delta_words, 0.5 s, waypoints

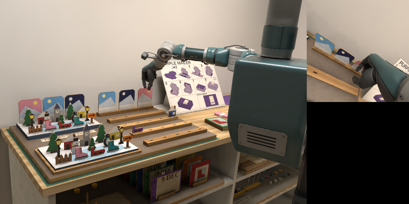R -11 316 1421, -4 100 5, -55 -7 83, 8, tips 15 31 124, 15 63 126, 7 44 75, -10 40 66, -22 39 59. Base. Camera 1280, 2 27 96, 100 -6 0

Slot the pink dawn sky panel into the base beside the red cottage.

R right 20 down 4 away 69 tipaway 0 close 1t500500500i500500500m500500500r500500499l500500500 B500500500
